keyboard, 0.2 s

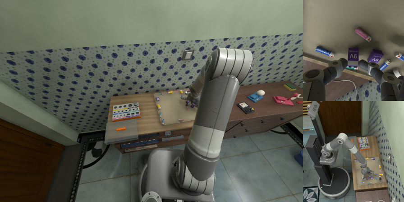R 393 746 564, 30 93 22, -59 0 81, 24, tips 0 -26 176, 30 120 161, 0 22 178, -30 118 163. Base. Camera 1651, 0 78 63, 100 0 0

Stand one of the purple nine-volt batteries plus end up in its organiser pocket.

> a5 s3 k2 j3 x2
